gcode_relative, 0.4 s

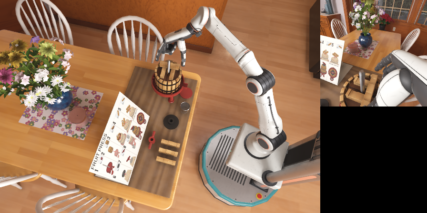R 727 -99 1041, -12 49 -87, 97 26 2, 86, tips 22 -7 177, 21 140 178, 9 62 105, -14 58 90, -31 57 83. Base. Camera 429 574 2086, 19 -35 -92, -88 -47 0

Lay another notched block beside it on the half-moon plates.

G91 G1 X-26.5 Y46.4 Z42.3 A-7.9 B-2.0 C-0.1 S86.2
M100 (ring) 0.1 -0.6 3.7
